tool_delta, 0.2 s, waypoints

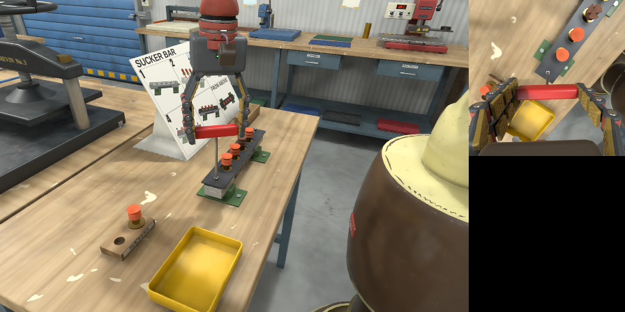R -30 259 514, -3 100 0, 97 3 26, 89. Camera 445, 1 53 85, 100 -2 0

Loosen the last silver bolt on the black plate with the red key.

R500499501500502600487
